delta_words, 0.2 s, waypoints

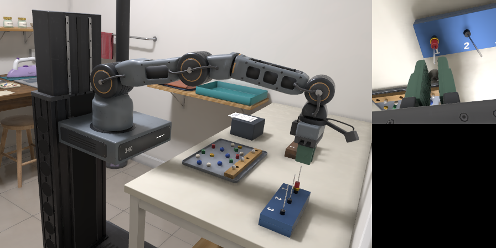R 350 332 781, -1 100 1, -55 0 -84, 14. Base. Camera 477, 3 32 95, 100 -8 0

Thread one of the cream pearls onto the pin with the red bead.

R down 4 close 5 B500500500
